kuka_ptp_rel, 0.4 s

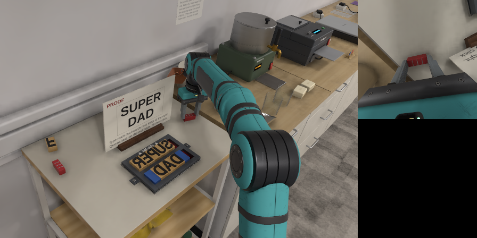R joints 33 27 76 0 77 -16, 782 -465 27, 0 0 -100, 30 95 0, 50. Camera 149 295 759, 53 -59 -61, -68 -73 11

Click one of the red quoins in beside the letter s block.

PTP_REL {A1 0.07, A2 -0.77, A3 -4.28, A4 0.06, A5 5.24, A6 -1.13}
GRIP(39.9)
